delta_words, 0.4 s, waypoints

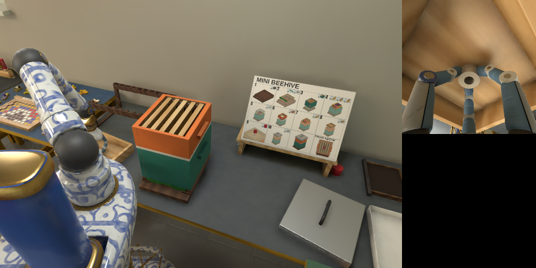R -502 859 937, 0 100 0, 97 0 -24, 30, tips 0 -23 146, 20 12 145, -20 11 145. Base. Camera 884, 0 62 78, 100 0 0

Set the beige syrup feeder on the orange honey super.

R right 1 up 34 near 1 tipaway 1 ccw 3 close 15t500516493i480488489m521489489 B500500500
